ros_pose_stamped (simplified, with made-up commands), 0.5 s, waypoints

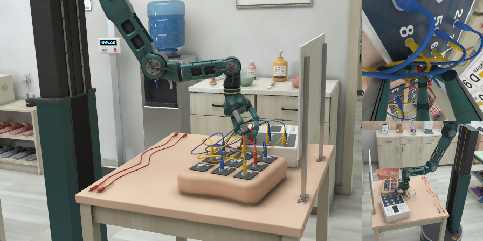R 569 67 106, 55 -35 -76, 64 -41 65, 5, tips 0 -21 152, 6 4 152, -3 2 152. Base. Camera 970 -1449 552, -39 89 -24, 92 39 -4
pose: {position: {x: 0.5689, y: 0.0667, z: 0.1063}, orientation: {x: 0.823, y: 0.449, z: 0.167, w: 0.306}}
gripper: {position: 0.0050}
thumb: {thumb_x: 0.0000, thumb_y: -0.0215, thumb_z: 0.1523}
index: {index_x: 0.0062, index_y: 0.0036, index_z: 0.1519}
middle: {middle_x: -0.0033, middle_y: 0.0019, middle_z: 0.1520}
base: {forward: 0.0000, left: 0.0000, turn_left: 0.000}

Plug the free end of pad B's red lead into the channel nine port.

pose: {position: {x: 0.5689, y: 0.0683, z: 0.1083}, orientation: {x: 0.822, y: 0.450, z: 0.165, w: 0.307}}
gripper: {position: 0.0227}
thumb: {thumb_x: 0.0000, thumb_y: -0.0184, thumb_z: 0.1522}
index: {index_x: 0.0170, index_y: 0.0101, index_z: 0.1524}
middle: {middle_x: -0.0167, middle_y: 0.0101, middle_z: 0.1522}
base: {forward: -0.0001, left: 0.0000, turn_left: 0.000}
